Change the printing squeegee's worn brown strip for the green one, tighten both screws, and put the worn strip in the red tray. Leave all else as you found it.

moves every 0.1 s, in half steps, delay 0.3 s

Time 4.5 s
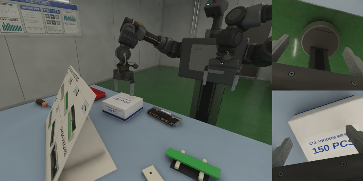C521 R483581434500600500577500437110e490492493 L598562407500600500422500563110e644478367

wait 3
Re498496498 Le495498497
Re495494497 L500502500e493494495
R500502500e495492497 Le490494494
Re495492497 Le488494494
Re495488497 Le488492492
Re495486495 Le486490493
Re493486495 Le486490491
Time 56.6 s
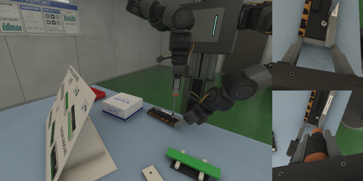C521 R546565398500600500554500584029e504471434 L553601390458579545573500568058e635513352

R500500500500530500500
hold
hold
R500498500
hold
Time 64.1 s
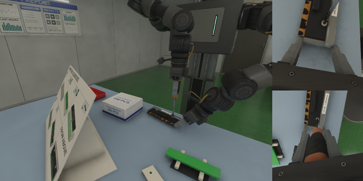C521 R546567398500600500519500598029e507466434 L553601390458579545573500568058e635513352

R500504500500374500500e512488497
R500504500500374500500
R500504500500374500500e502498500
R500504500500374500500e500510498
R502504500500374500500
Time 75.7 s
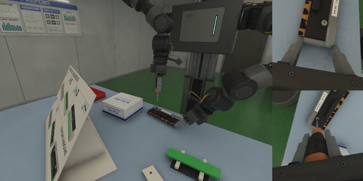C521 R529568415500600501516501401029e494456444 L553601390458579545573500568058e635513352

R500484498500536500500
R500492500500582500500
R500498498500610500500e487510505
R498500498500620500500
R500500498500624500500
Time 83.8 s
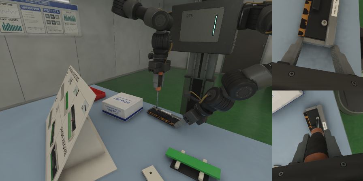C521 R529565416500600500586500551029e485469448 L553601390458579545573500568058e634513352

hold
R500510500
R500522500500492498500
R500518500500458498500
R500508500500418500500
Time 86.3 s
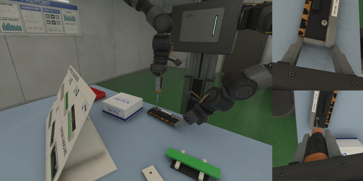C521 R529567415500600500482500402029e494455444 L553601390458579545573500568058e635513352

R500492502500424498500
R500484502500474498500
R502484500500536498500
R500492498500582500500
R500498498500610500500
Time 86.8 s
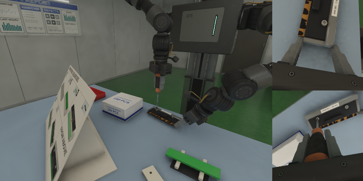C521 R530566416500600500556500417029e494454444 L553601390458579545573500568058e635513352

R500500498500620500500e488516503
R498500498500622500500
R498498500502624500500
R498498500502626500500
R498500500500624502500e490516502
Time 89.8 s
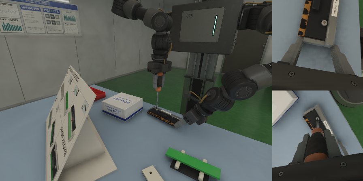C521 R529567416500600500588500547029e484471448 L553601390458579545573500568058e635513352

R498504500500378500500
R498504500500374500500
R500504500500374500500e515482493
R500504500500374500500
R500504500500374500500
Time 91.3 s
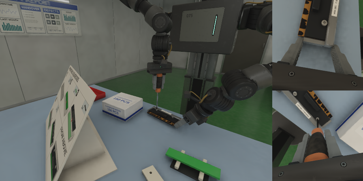C521 R529567415500600500413500451029e492457445 L553601390458579545573500568058e634513352

R500504502500374500500e503502497
R500504502500374500500e500504498
R500504502500374500500
R500502502500382500500
R500492502500424500500
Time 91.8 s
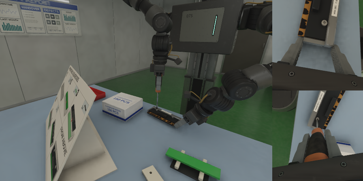C521 R529567416500600500504500400029e493456444 L553601390458579545573500568058e634513352

R500482502500474500500
R500484500500536500500
R500492498500582500500
R498498498500608500500
R498500498500620500500e490518502
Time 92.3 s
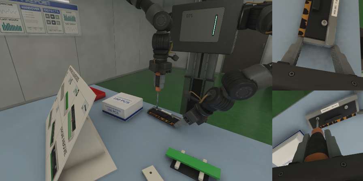C521 R529565416500600500540500408029e494453445 L553601390458579545573500568058e634513352

R498500498500624500500
R500498498500624500500
R498500500500624500500
R498500500500624502500e490514502
R498500502500624500500
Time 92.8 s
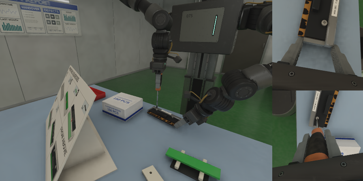C521 R529564415501600500447500415029e490458446 L553601390458579545573500568058e635513352

R500498502500626500500
R498500502500624500500e489516505
R498500502502624500500
R500500500500624500500
R500498502500626502500
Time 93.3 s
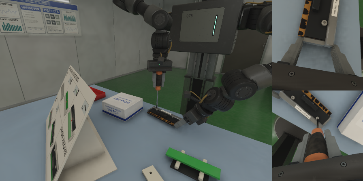C521 R528565416500600500402500521029e487463447 L553601390458579545573500568058e635513352

R500500502500624500500e498508500
R500498502500624500500
R500498502500624500500e498508500
R500500502502624500500
R500500502500626500500e496514501
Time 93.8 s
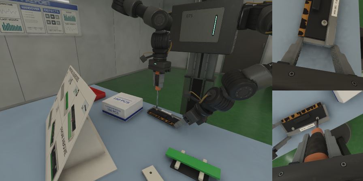C521 R528564416500600500465500594029e485466448 L553601390458579545573500568058e635513352

R502500502500626500500
R502498502500626500500
R502500502500616500500e500492500
R500500500500574500500
R502498500500528500500
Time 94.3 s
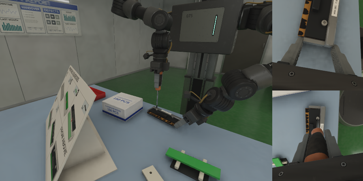C521 R529564416500600500569500572029e484471448 L553601390458579545573500568058e634513352

hold
hold
hold
R500512502
R500522502500494500500
R500518502500458500500e502500498
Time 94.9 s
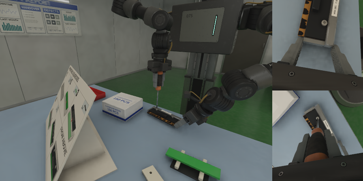C521 R529564416500600500589500546029e484469448 L553601390458579545573500568058e635513352

R498506500500418500500e507486496
R498504500500390500500
R498504498500380500500
R498504498500376500500e509482496
R498504498500376500500
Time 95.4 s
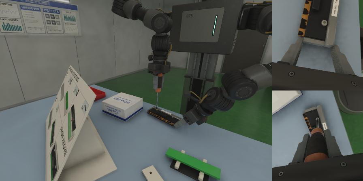C521 R529567416500600500565500576029e485468447 L553601390458579545573500568058e634513352

R500504500500374500500
R500504498500374500500e511482495
R500504500500374500500
R500504500500374500500
R500504500500374500500e513478495
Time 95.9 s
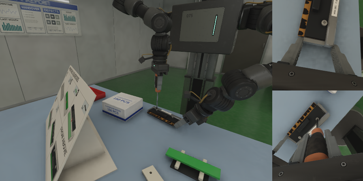C521 R529567416500600500461500592029e488463446 L553601390458579545573500568058e634513352

R500504500500374500500
R502504500500374500500
R502504500500376500500
R502504500500374500500e517478494
R502504502500372500500e511490495
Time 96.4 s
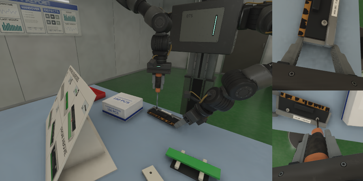C521 R529567415500600500400500506029e491458445 L553601390458579545573500568058e634513352

R502504502500374500500e502502498
R500504502500374500500
R500504502502374500500e496502501
R500504502500374500500
R500504502500374500500
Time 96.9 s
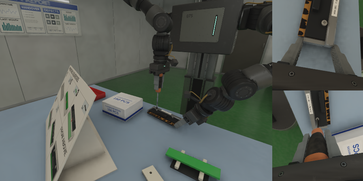C521 R529567415500600500451500413029e494455444 L553601390458579545573500568058e634513352

R498502502500384500500
R500492502500426500500
R500484502
R500484500500510500500
R498492498500538500500
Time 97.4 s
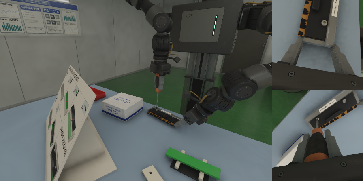C521 R529567416500600500552500415029e495453444 L553601390458579545573500568058e635513352

R500498498500574500500
R500500498500606500500
R500500498500620500500
R498498500500624500500e488518503
R498498500500624500500
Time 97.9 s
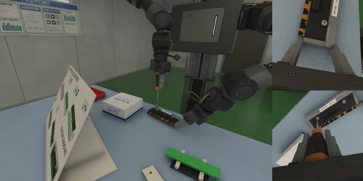C521 R529564416500600500522500403029e493454445 L553601390458579545573500568058e635513352

R498500500500624500500
R500500500500624500500e490518502
R498500500500624500500
R498500500500626500500
R498500500500626500500
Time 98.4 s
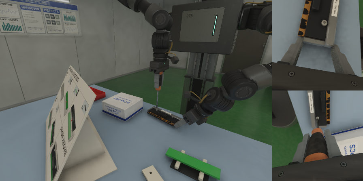C521 R529564415500600500416500445029e489459446 L553601390458579545573500568058e635513352

R498498502500624500500e491514504
R498498502502624500500
R498498502502624500500
R500500502500616500500
R500500502500576502500e496506501
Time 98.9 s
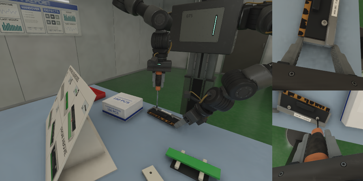C521 R528564416500600500414500552029e486464448 L553601390458579545573500568058e635513352

R500500502500530500500
hold
R500500500500500500500
hold
R500506500
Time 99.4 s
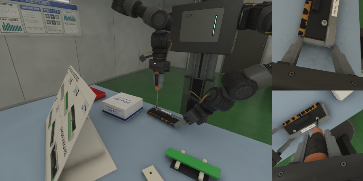C521 R528564416501600500455500589029e485466448 L553601390458579545573500568058e635513352

R500518502
R500520500500474500500
R500512498500428500500
R502504498500392500500e511486493
R502504500500376500500
R502504500500374500500
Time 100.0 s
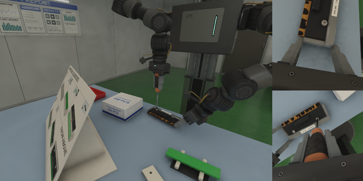C521 R528567416500600500443500582029e485468447 L553601390458579545573500568058e635513352

R502504500500376500500e511478495
R502504500500374500500
R502504500500374500500
R502506500500374500500e511482495
R500506502500376498500
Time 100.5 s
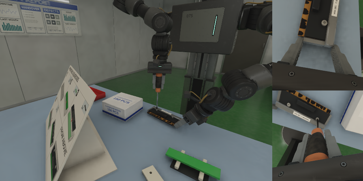C521 R529567415500600500403500478029e489462446 L553601390458579545573500568058e635513352

R500506502500374500500
R502506502500374500500e519484492
R500506502502400500500
R500506502502448500500
hold
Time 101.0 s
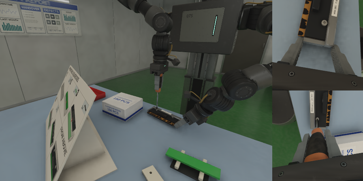C521 R529567415500600500467500406029e492457445 L553601390458579545573500568058e635513352

hold
hold
R497486505 L498500498500500500518
R492468512500502500500
R480456529500518500500
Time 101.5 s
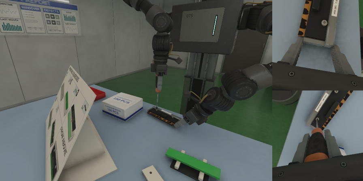C521 R529567415500600500500500400029e493456444 L553601390458579545573500568058e635513352

R470456546500538500500 L502496502
R462460556500564500500 L511482495
R462466558500584500500e457472555 L522466491
R465470551502594500500e465476551 L540450495497500497500
R469474544502596500500e468480548 L556438503494500493500e546446479
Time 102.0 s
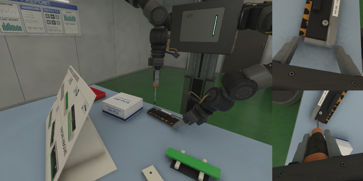C521 R525558422500600500481500402029e486449454 L553601390458579545573500568076e635512351

R473476541500598500500e470484548 L571428512490500490500e546434479
R473476543500598502500e472484547 L570426519486500485500e533430484
R470474546500598500500e473482551 L534438523481500480500e477434491
R466472549500596500500e471478560 L487454524476500477500
R459470553500584500500e471478568 L439484520476502475500
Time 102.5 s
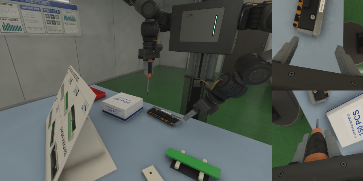C521 R516551435500600500414500449029e477444467 L566586390462584540573500569076e646498346

R457472555502570500500e471480572 L409510513476502477500
R468476546502548500500e472494564 L396522510481500482500
R479482534502526500500e474508549 L400522511485500487500
R491490516500512500500e484510528 L422516508490500492500
R499496504e494506510 L448510504
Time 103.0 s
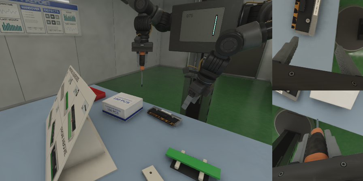C521 R507544448500600500402500521029e470439484 L556580394479595522573500568076e615488352

L474506502498500498500
hold
hold
hold
hold
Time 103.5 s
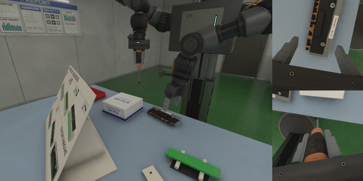C521 R505542451501600500404500529029e467441488 L541584396485598516573500568076e600489360

hold
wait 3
R500500500 L489514513500500500460
L477530524500500500460
L470544531500500500460
L470546531500498500471
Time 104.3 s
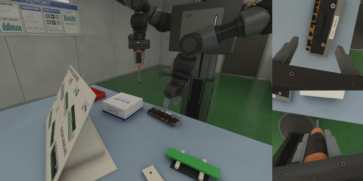C521 R505542451501600500404501529029e467441488 L540584396485598516573500568076e600490361

L481538523
L490528510
L497524503
L500520502
L500512502
